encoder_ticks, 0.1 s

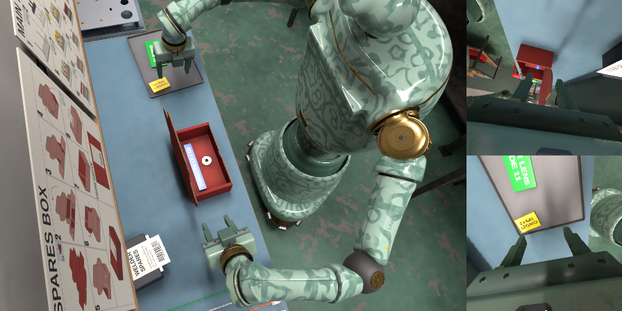R joints 68 40 -48 104 120 -141 11, 525 -238 86, 7 1 -100, -100 -3 -7, 75. L joints 60 52 -32 86 141 -107 -28, 544 267 144, 4 -74 -67, 100 6 -1, 46. Torso joints 243. Base. Camera 649 414 993, -22 -34 -92, -94 31 11
2817,2509,1506,3230,3408,449,2176,75,2735,2641,1679,3031,3658,825,1733,46,243,0,0,2048

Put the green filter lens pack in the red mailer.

2790,2538,1557,3164,3402,438,2082,75,2735,2640,1678,3030,3658,825,1733,46,243,0,0,2048
